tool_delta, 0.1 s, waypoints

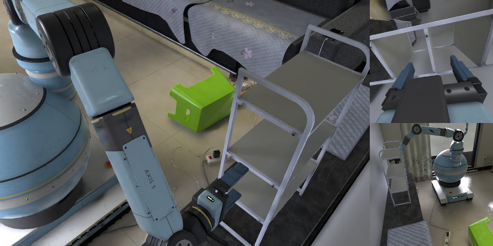R 153 605 442, 69 -1 72, -1 -100 0, 94. Camera 1384, 3 68 73, 100 -4 0

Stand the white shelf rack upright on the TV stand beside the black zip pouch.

R499501457501500501500
